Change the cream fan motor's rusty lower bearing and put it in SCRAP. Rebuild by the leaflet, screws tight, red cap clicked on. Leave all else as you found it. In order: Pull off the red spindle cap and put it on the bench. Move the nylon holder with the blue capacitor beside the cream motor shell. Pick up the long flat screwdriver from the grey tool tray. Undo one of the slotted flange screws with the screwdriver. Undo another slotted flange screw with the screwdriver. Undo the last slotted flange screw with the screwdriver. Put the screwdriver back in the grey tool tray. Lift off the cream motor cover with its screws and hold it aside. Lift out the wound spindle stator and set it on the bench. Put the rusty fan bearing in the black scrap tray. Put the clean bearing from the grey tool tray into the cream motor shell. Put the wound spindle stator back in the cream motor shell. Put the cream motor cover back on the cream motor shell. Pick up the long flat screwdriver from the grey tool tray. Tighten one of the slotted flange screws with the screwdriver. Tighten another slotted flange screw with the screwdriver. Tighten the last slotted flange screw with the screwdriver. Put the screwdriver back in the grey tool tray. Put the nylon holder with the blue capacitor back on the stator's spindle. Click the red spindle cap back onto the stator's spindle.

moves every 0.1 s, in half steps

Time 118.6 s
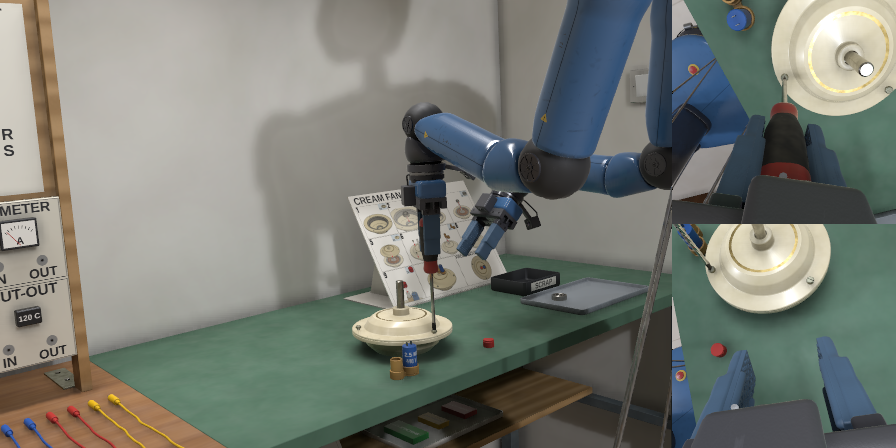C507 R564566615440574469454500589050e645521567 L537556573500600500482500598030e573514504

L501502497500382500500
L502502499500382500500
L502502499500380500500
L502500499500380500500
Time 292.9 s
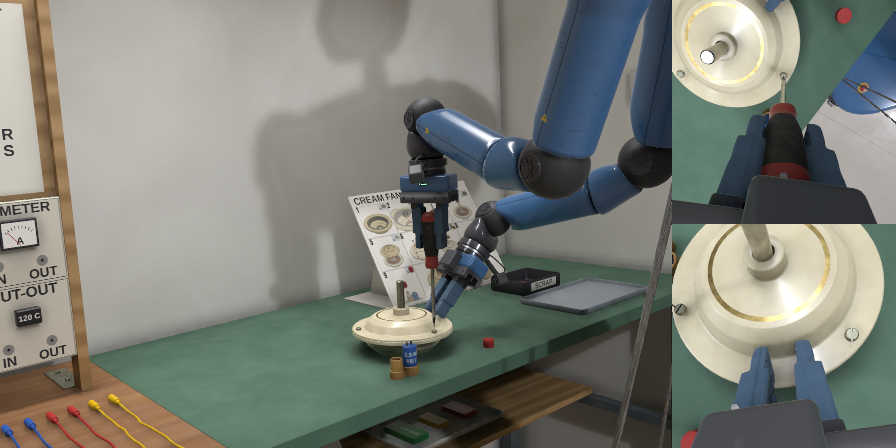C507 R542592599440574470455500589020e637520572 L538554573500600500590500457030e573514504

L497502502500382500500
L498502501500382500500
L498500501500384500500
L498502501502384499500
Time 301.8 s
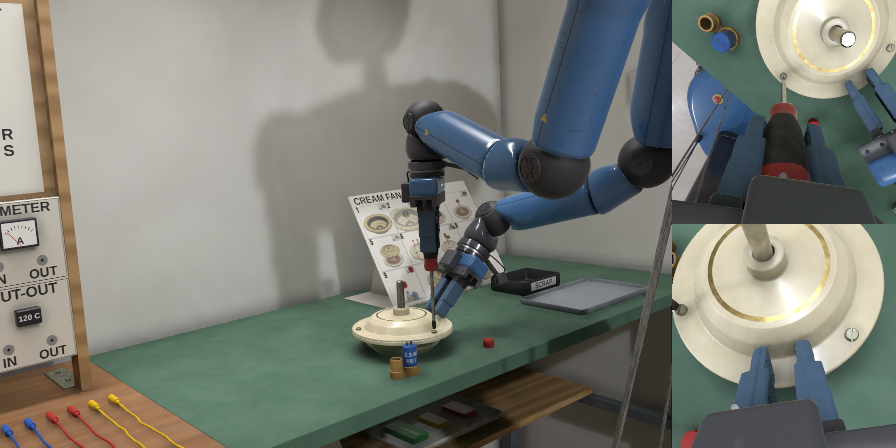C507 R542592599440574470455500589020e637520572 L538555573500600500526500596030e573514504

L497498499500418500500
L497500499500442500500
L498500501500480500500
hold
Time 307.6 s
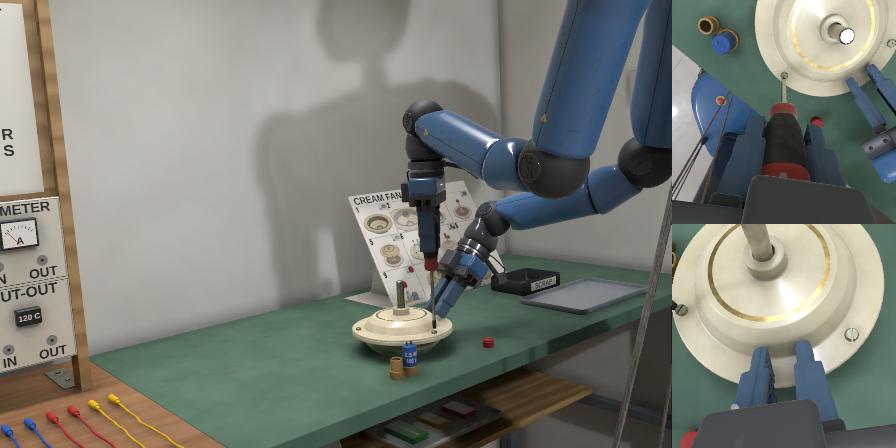C507 R541592599440574470455500589020e637520572 L538555573500600500534500594030e573514504

L500508500500510500500
L500514500500530500500
L500510500500568500500
L500506500500602500500
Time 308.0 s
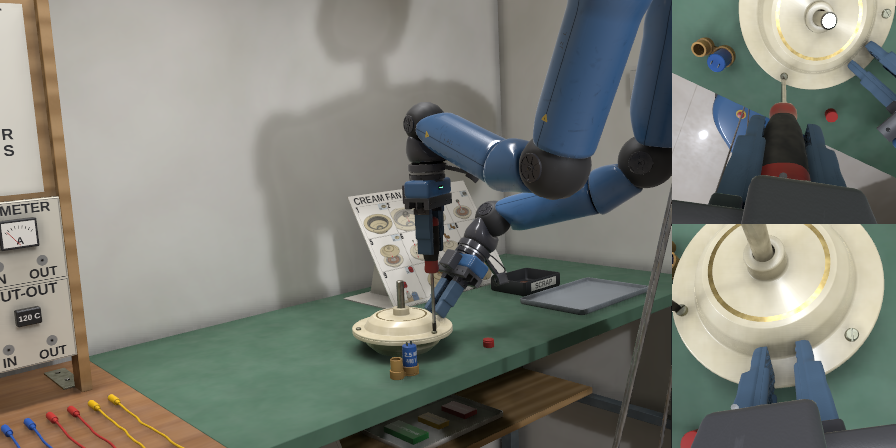C507 R542592599439574470455500590019e637520572 L538556573500600500566500575030e573514504

L500506500500616500500
L500506500500618500500
L500506500500618500500
L500506500500618500500
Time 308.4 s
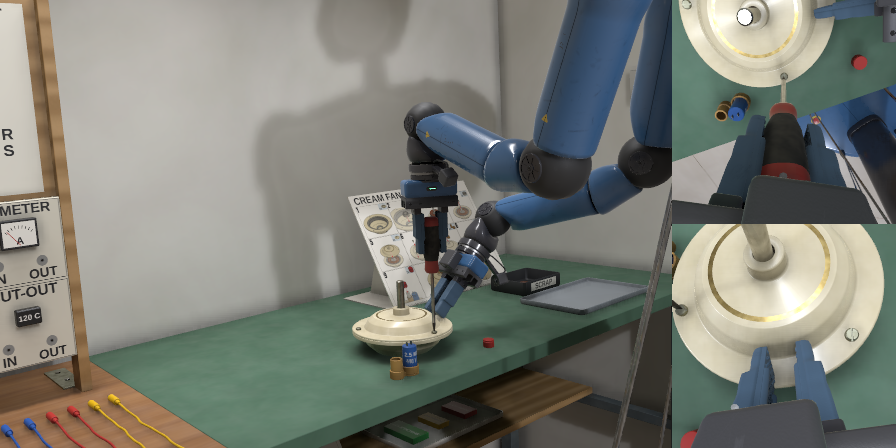C507 R542592599439574470455500590019e637520572 L538556573500600500600500496030e573514504

L500508500500620500500
L499508498500620500500
L499508498502620499500
L499506498500618500500
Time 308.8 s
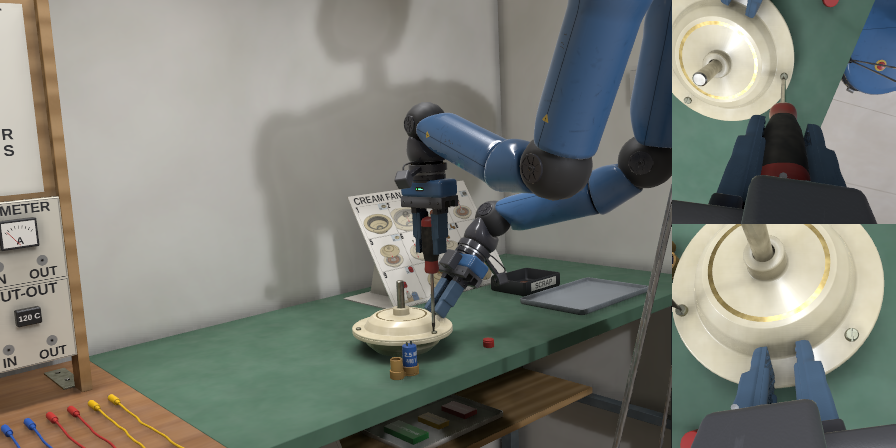C507 R542592599439574470455499590019e637520572 L538556573500600500559500419030e573515503

L500504500500618500500
L500500500500608500500
L500492500500552500500
L500486500499486498500
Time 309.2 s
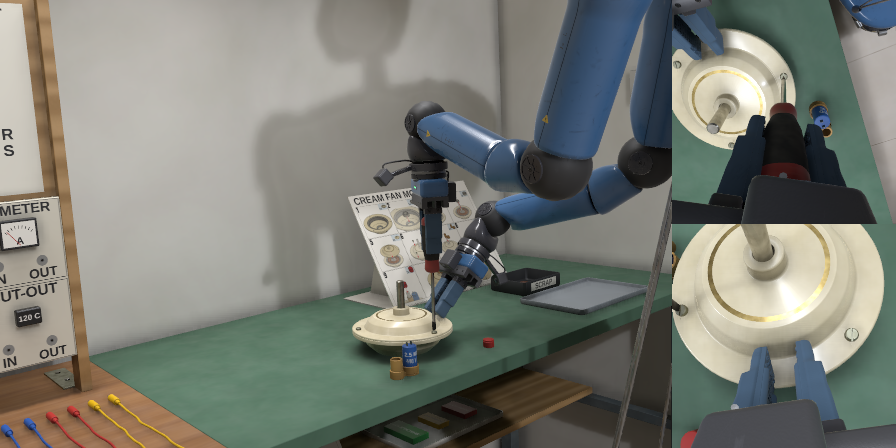C507 R541592599440574470455500590020e637520572 L538555573500600500509500400030e574515503

L498488501500432500500
L498496501500398500500
L501500502500386500500
L499500503500384500500
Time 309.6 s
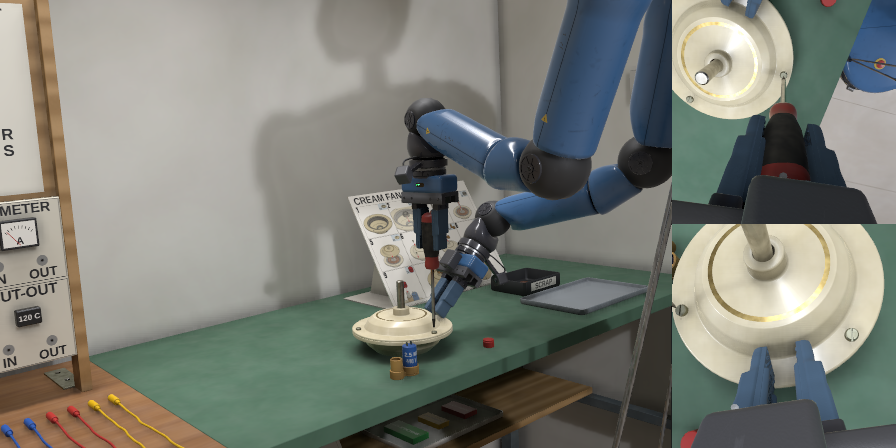C507 R541592599439574470455500590020e637520572 L538554573500600500567500426030e573514504

L498500501502384499500
L498500501502384499500
L498500501499384498500
L498502501499382498500
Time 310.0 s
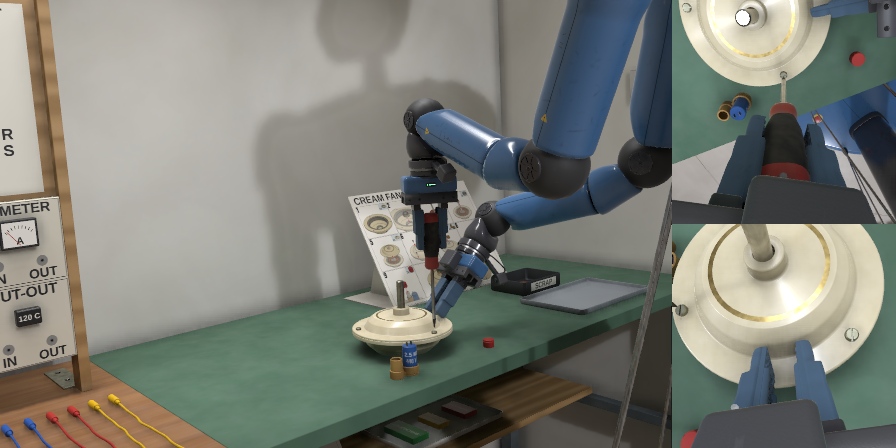C507 R541592599439574470455500590019e637520572 L538554573500600500600500505030e573514504

L498502501500382500500
L498502501500384500500
L498502501500384500500
L497502499500382500500
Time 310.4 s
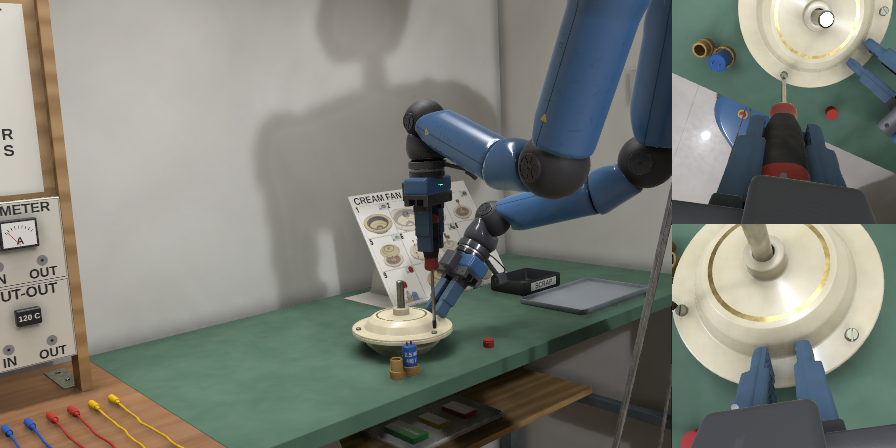C507 R541592599439574470455500589020e637520572 L538555573500600500550500587030e573514504

L497502499502382499500
L497502499502392499500
L498500501500434500500
L498500501500476500500
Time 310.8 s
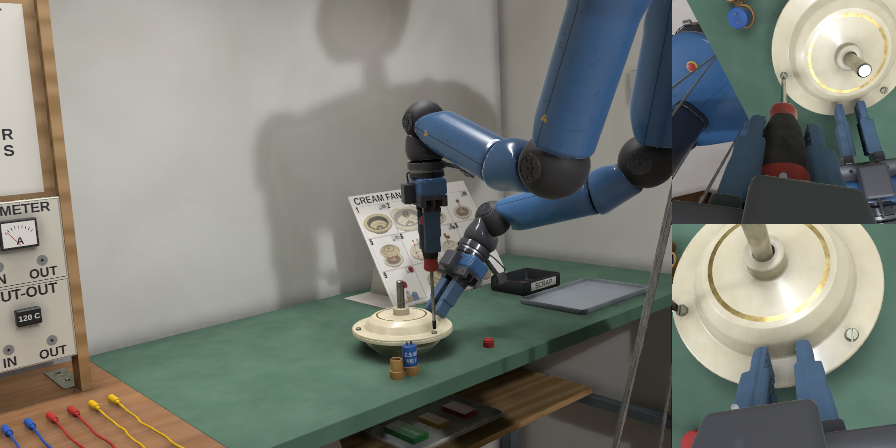C507 R541592599440574470455500589019e637520572 L537555573500600500489500599030e573514504

hold
hold
L500498500500478500500
L499500498500462500500
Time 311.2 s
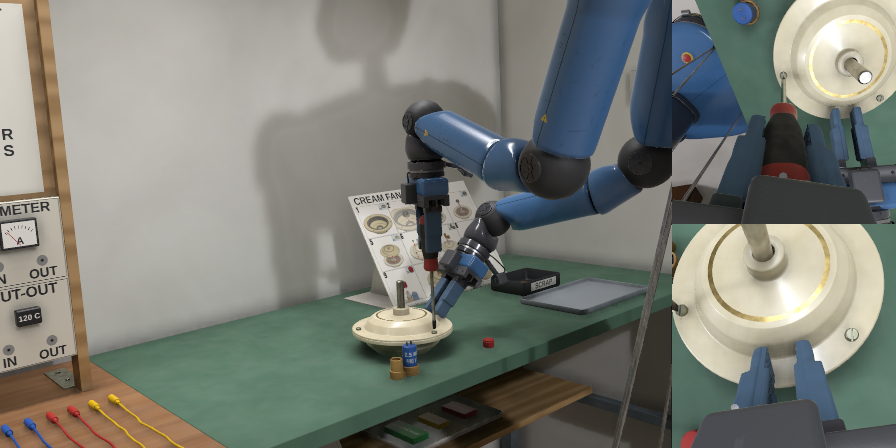C507 R541592599439574470455500589020e637520572 L537555573500600501477499597030e573514504

L499506498500486500500
L500512500500524500500
L501510502500568500500
L501504502498600501500
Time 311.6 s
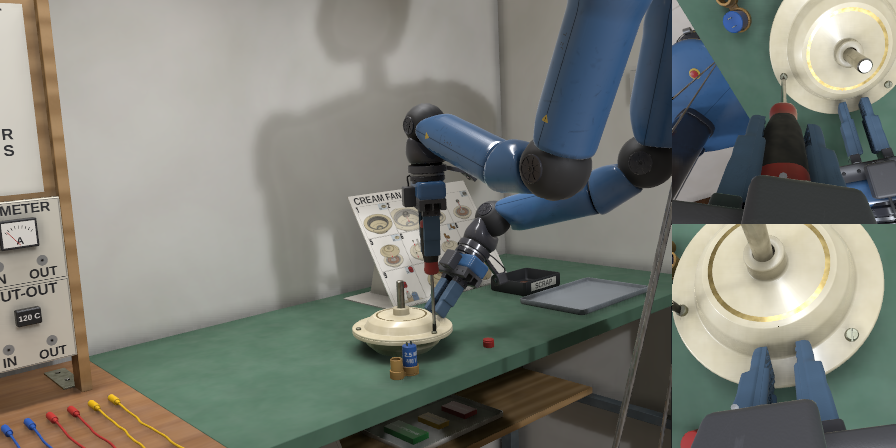C507 R541592599439574470455500590019e637520572 L538556573500600501508499600030e573515503

L500502500498614501500
L500502500500618500500
L500502500500618500500
L500502500500618500500
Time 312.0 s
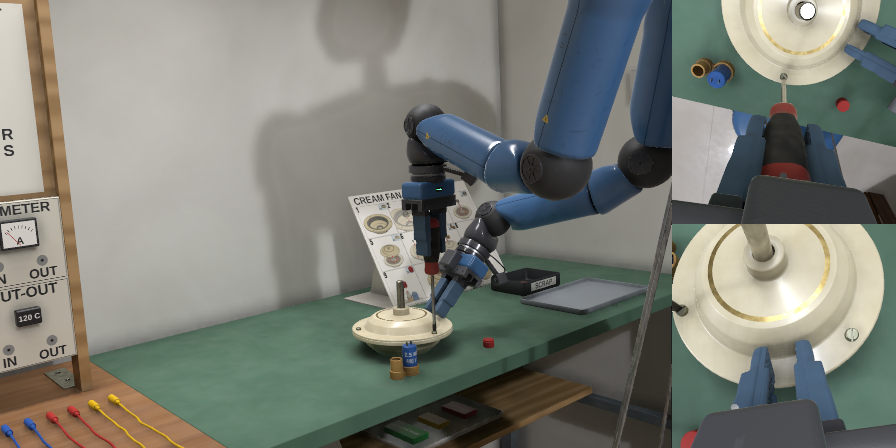C507 R541592599439574470455500590019e637520572 L538556573500600501575500566030e573515503

L500502500498618501500
L500502500498618501500
L498502501500618500500
L498502501500618500500
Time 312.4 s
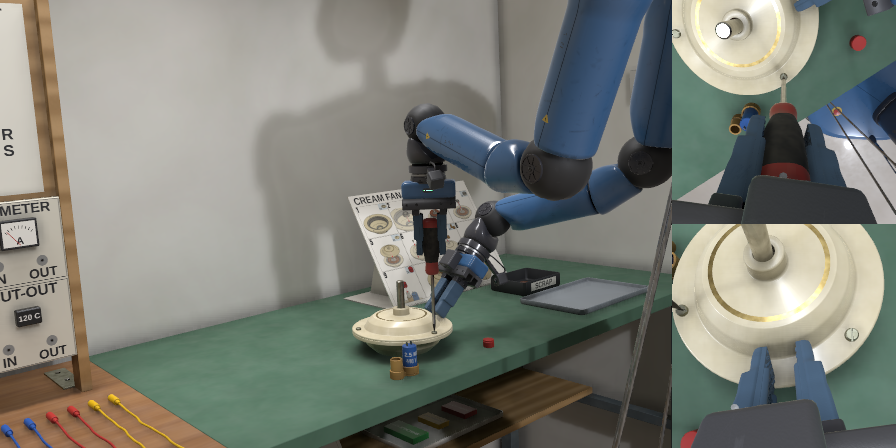C507 R541592599439574470455500590019e637520572 L538556573500600500596500471030e573515503

L500502500500618500500
L500502500500618500500
L500502500500618500500
L500502500500620500500
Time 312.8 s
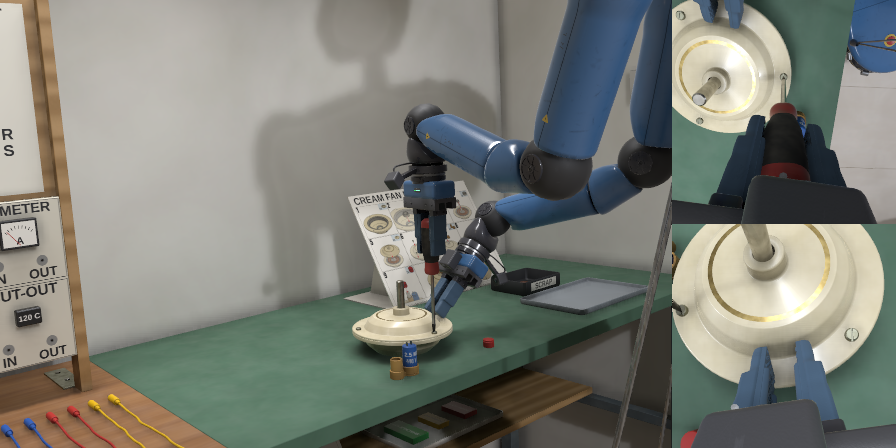C507 R541592599439574470455500590019e637520572 L538556573500600500538500408030e573515503

L499502498500620500500
L499502498500620500500
L497498499500622500500
L498494501500612500500
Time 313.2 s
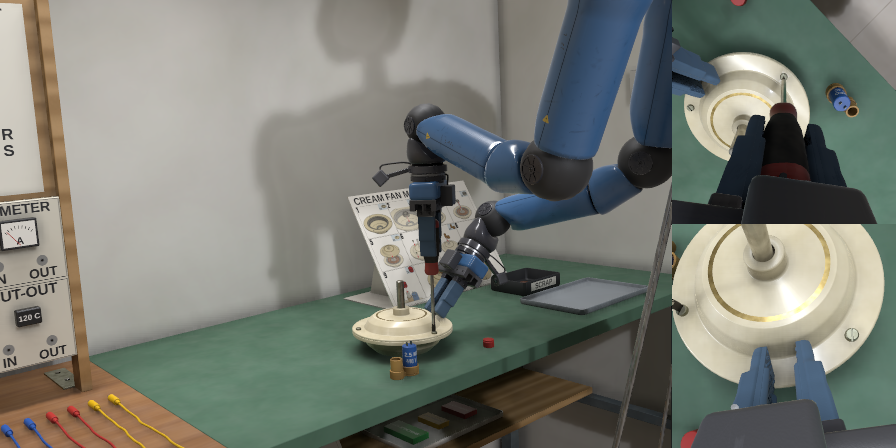C507 R541592599439574470455500589020e637520572 L538556572499600500463500407030e574515503

L498488501500556500500
L500482500499492498500
L501480502501438497500
L501486502502400499500
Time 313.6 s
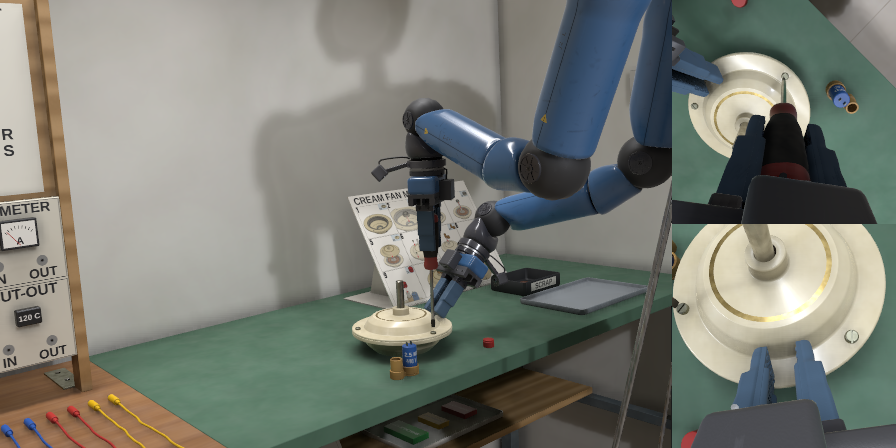C507 R541592599439574470455500589020e637520572 L538554573500600501470501404030e573514503

L503500501500386500500
L501502502499384498500
L499502503499382498500
L498500501500382500500
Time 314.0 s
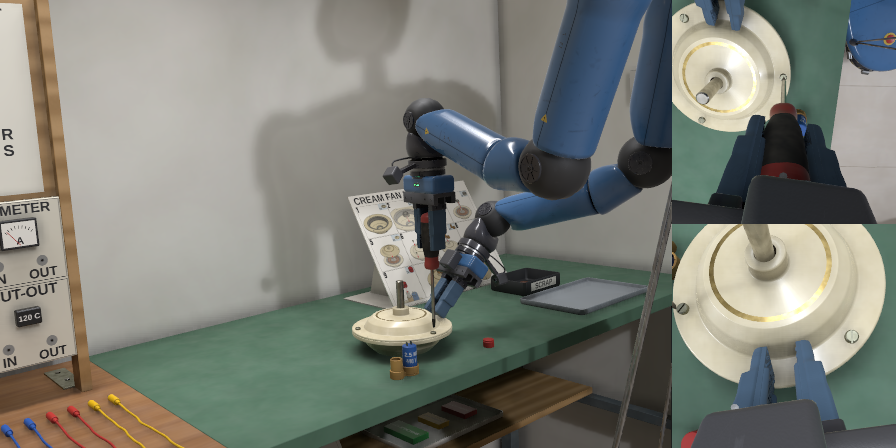C507 R541592599439574470455500589020e637520572 L538554573500600500546500411030e573514504

L498500501500384500500
L499502503500384500500
L499502503499382498500
L498502501499384498500
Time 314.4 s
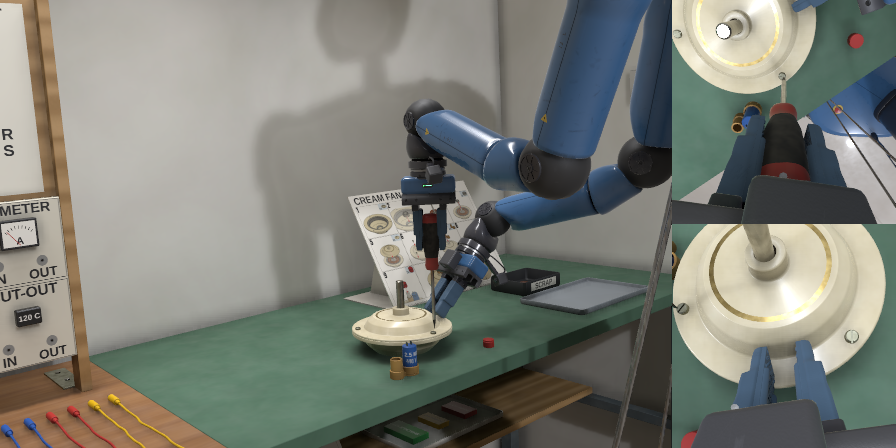C507 R541592599439574470455500589020e637520572 L538554573500600500598500480030e573514504

L498500501500384500500
L498502501500382500500
L498502501500382500500
L498502501500392500500
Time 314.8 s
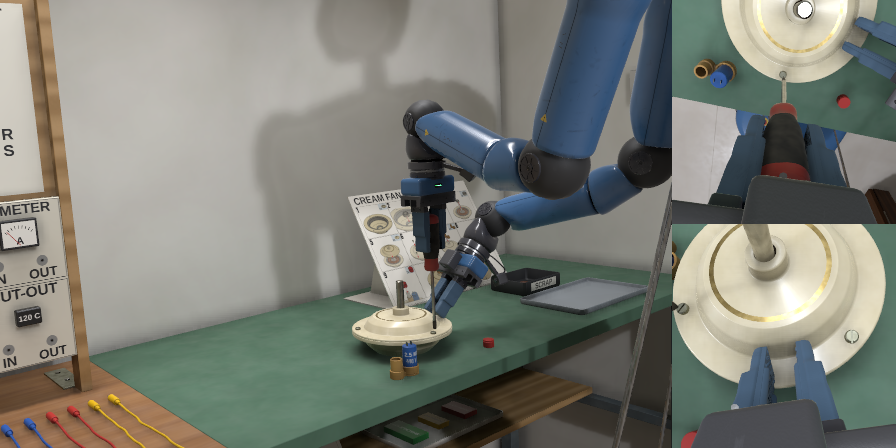C507 R541592599439574470455500589020e637520572 L538555573500600500570500571030e573514504

L498500501500434500500
L498500501500476500500
hold
hold
L498500501
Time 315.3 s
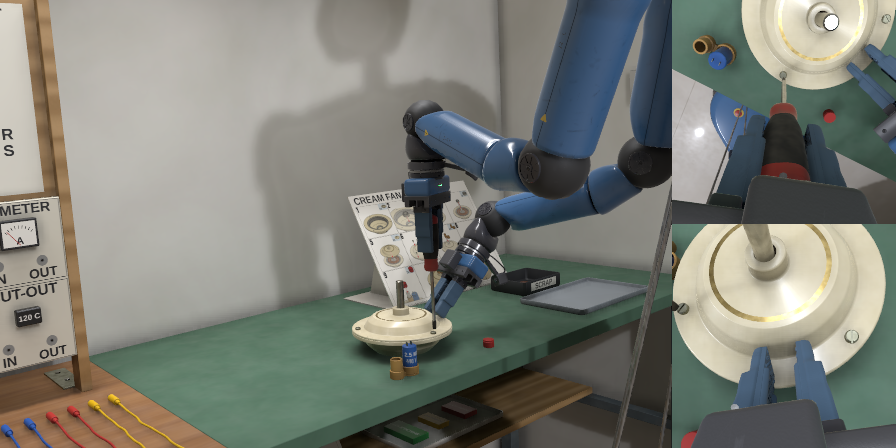C507 R541592599439574470455500589020e637520572 L538555573500600500555500584030e573514504

L496502501500502500500
L497508502500514500500
L498512501500532500500
L500508500500566500500
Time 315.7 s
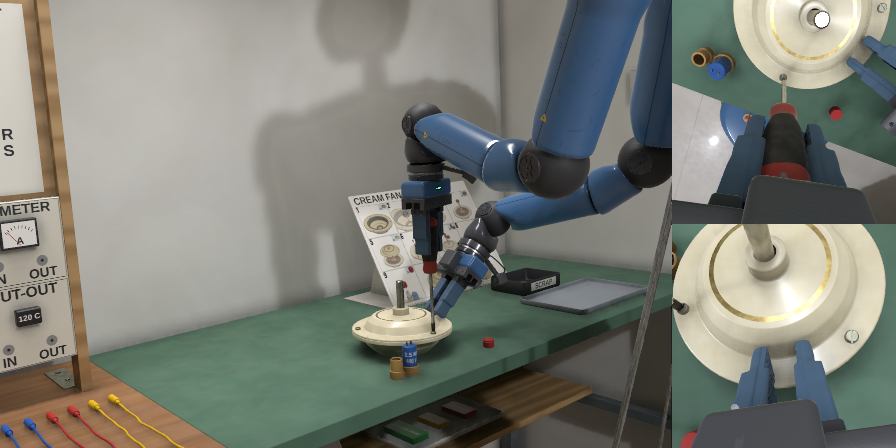C507 R541592599439574470455500590020e637520572 L537556573500600500569500572030e573514504

L502506499500596500500
L503506501500608500500
L503506501499612498500
L503504501499612498500
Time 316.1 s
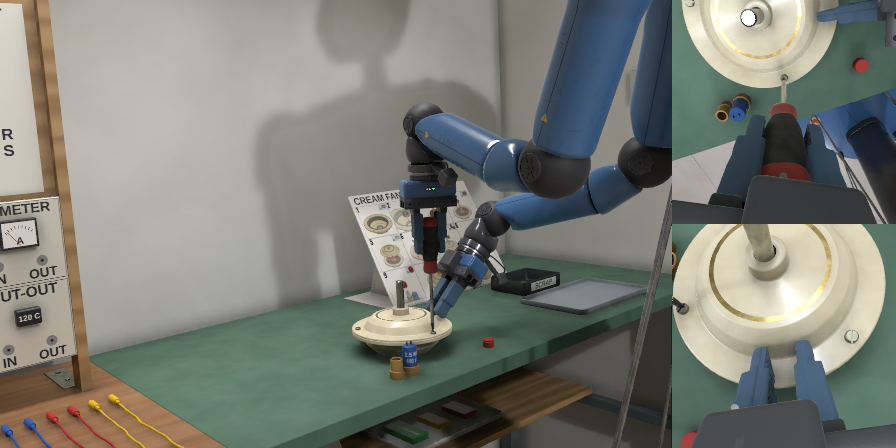C507 R541592599439574470455500590020e637520572 L537556573499600500600501510030e573514504

L502500499499602498500
L502492499501548497500
L500486500502484499500
L498488501500430500500
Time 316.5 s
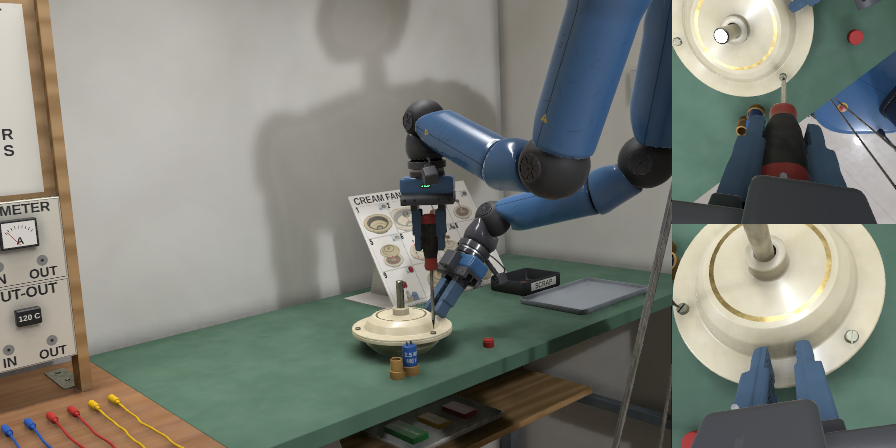C507 R541592599439574470455500589020e637520572 L538554573500600501598500481030e573514504

L498496501500398500500
L498500501500386500500
L498500501499384498500
L498500501499384498500
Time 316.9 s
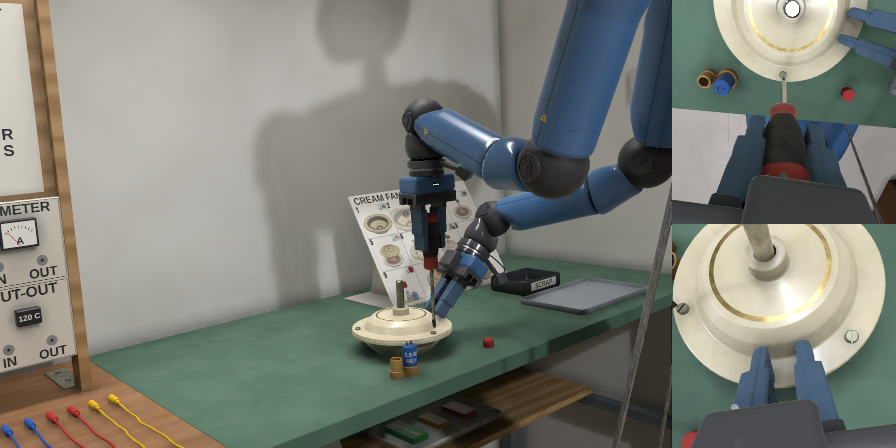C507 R541592599439574470455500589020e637520572 L538554573500600500585500553030e573514504

L497500499500384500500
L497500499500384500500
L497500499500384500500
L500502500500382500500
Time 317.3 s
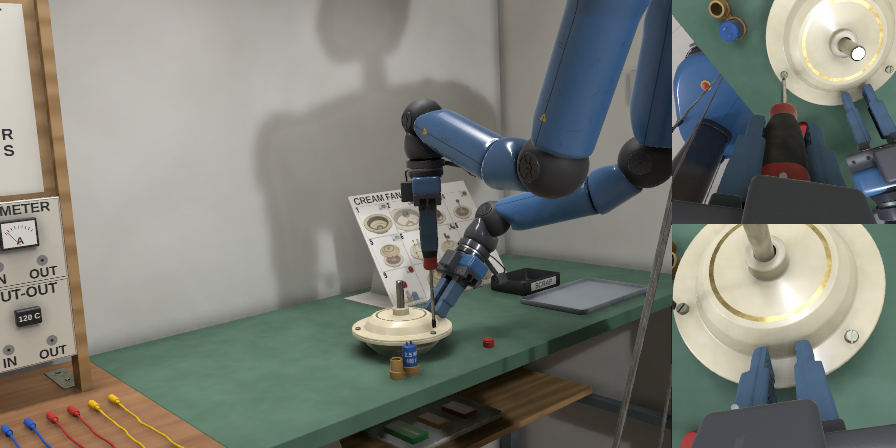C507 R541592599439574470455500589020e637520572 L537554573500600500501500600030e573514504

L500502500500382500500
L499502498500384500500
L499502498500384500500
L500502500500384500500
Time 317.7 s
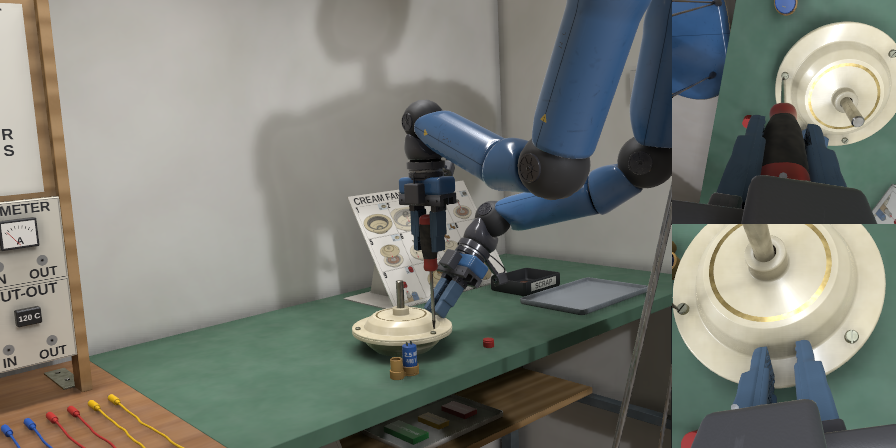C507 R541592599439574470455500589020e637520572 L537555573500600500431500572030e573514504

L500502500500390500500
L500500500500432500500
L500500500500476500500
hold
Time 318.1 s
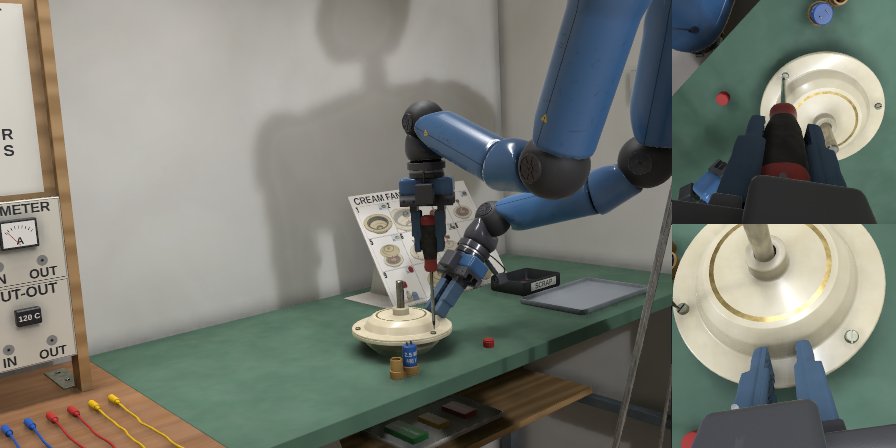C507 R541592599439574470455500589020e637520572 L537555572500600500404500527030e573514504

hold
L498498501500546500500
L498498501500592500500
L497498502500606500500
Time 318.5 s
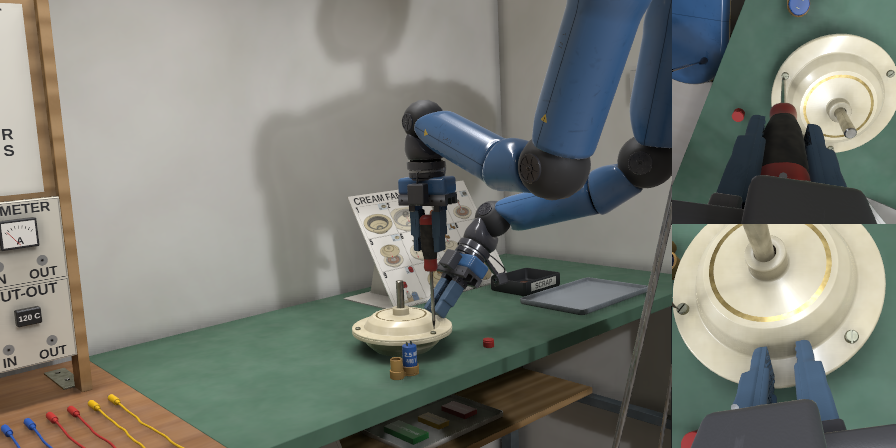C507 R541592599439574470455500589020e637520572 L537555572500600500425500566030e573514504

L497498502500606500500
L497498502500608500500
L499500503500608500500
L499500503500608500500
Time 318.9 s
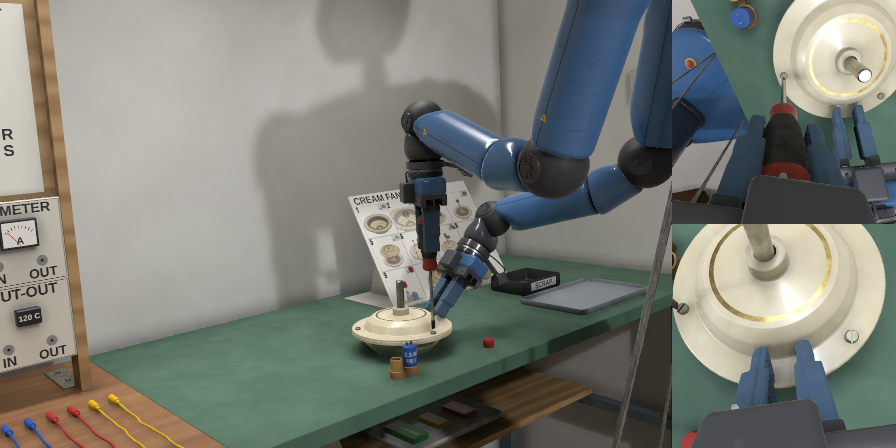C507 R541592599439574470455500589020e637520572 L537555573500600500496500600030e573514504

L499500503500600500500
L498500501500562500500
L500502500500522500500
hold
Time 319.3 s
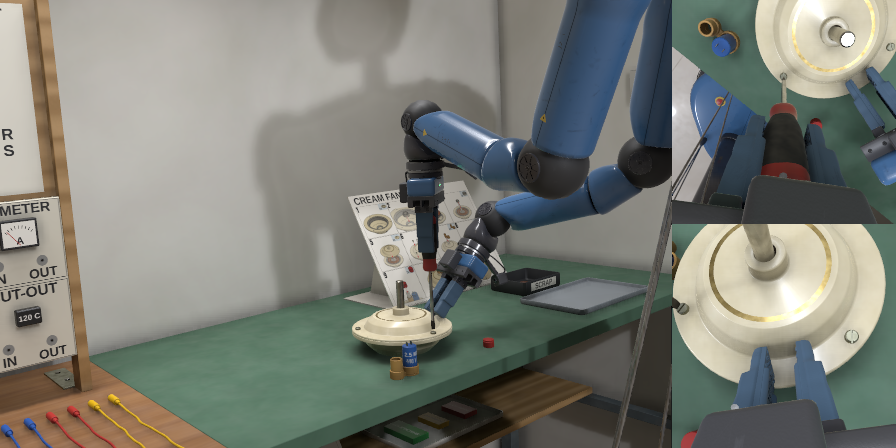C507 R541592599439574470455500589020e637520572 L537555573500600500534500594030e573514504

hold
hold
L498500501500502500500
L499502498
L499506498500492500500
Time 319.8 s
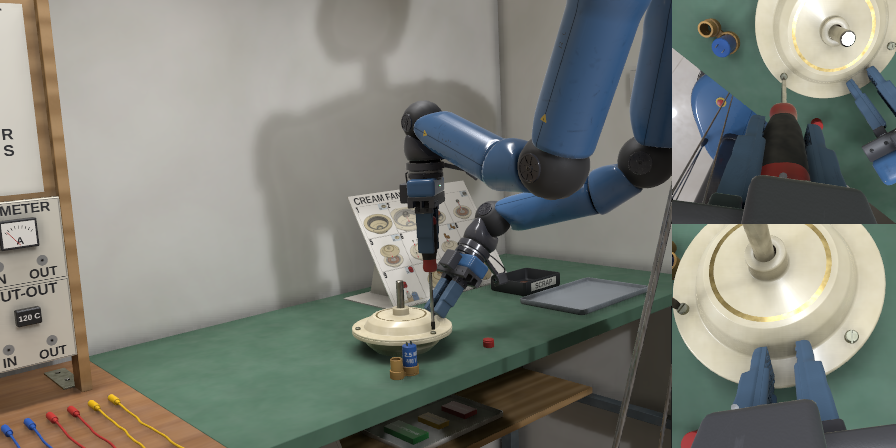C507 R541592599439574470455500589020e637520572 L537555573500600501534500594030e573514504

L500512500500486500500
L500510500500498500500
L500506500500514500500
L500506500499520498500
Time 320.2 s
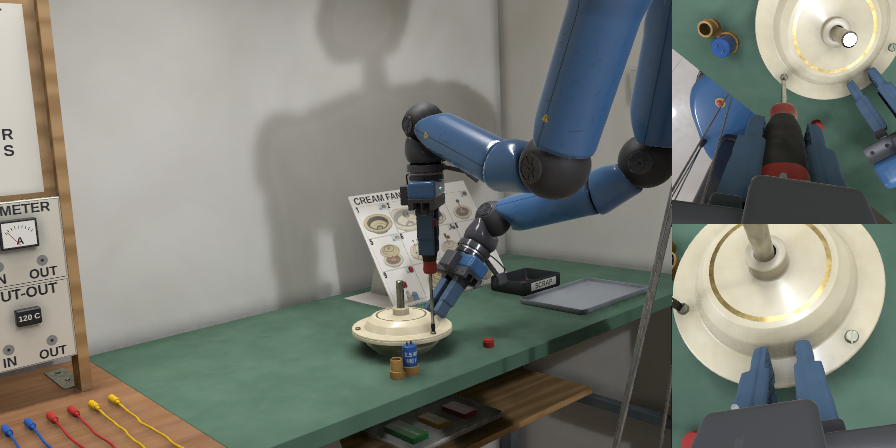C507 R541592599439574470455500590019e637520572 L537556573499600501536500593030e573514503

L498506501499518498500
hold
L500506500500504500500
hold
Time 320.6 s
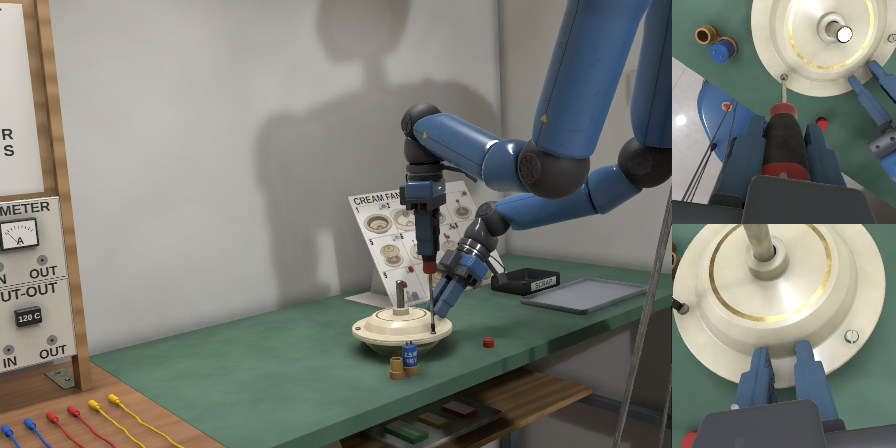C507 R541592599439574470455500590019e637520572 L537556573500600500542500591030e573514504

hold
L500506500500542500500
L500506500500586500500
L501506502500602500500
